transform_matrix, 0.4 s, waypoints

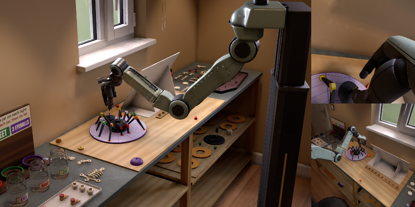R 718 -217 128, 0 0 -100, 51 -86 0, 14, tips 19 32 148, 20 79 150, 8 52 89, -13 48 80. Base. Camera 281 1857 979, 9 -92 -37, -100 -10 1
matrix: 0.859 0.512 0.003 0.718 0.512 -0.859 0.004 -0.217 0.004 -0.002 -1.000 0.128; gripper: 0.014; thumb: 0.019 0.032 0.148; index: 0.020 0.079 0.150; middle: 0.008 0.052 0.089; ring: -0.013 0.048 0.080
base: 0.000 0.000 0.000

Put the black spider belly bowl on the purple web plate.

matrix: 0.864 0.503 -0.004 0.713 0.503 -0.864 0.003 -0.221 -0.002 -0.004 -1.000 0.123; gripper: 0.012; thumb: 0.020 0.035 0.148; index: 0.021 0.075 0.149; middle: 0.007 0.052 0.090
